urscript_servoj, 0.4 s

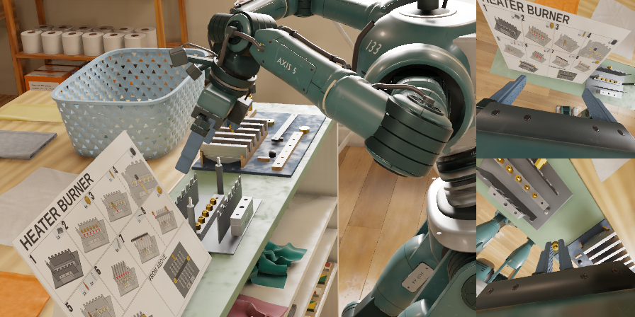R joints 99 40 -96 108 97 -88 13, 429 -142 172, 0 0 -100, 82 -58 0, 12. L joints 0 102 27 128 98 -82 39, 386 336 314, 47 -3 -88, -7 -100 -1, 110. Torso joints 376. Base. Camera 88 1441 792, 19 -90 -40, -98 -18 -5
servoj([1.7290, 0.6960, -1.6681, 1.8879, 1.6879, -1.5376, 0.2310]) # right
rq_move(228) # right
servoj([0.0022, 1.7725, 0.4688, 2.2394, 1.7141, -1.4232, 0.6865]) # left
rq_move(0) # left
set_torso([0.376])
set_base([0.000, 0.000, 0.0000])

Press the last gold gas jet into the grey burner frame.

servoj([1.6516, 0.4631, -1.6997, 1.7096, 1.6319, -1.4639, 0.2722]) # right
rq_move(255) # right
servoj([0.0008, 1.7713, 0.4672, 2.2424, 1.7111, -1.4208, 0.6886]) # left
set_torso([0.377])
